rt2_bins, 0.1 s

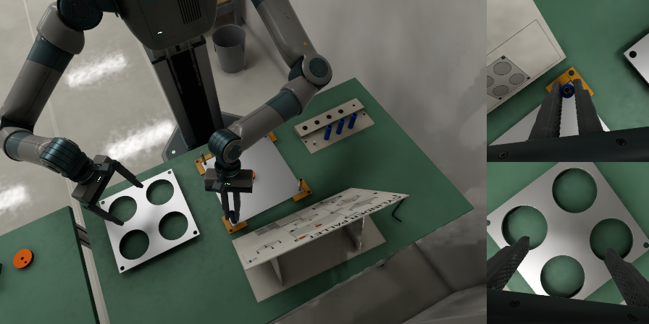R 502 -366 117, 21 21 -96, 71 -71 0, 113. L 661 -104 66, 32 -19 -93, -51 -86 0, 18. Base. Camera 1015 -162 1013, -46 15 -87, 44 90 -7

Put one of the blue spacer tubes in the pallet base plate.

0 128 128 128 128 128 128 30 128 128 128 128 128 128 255 128 128 128
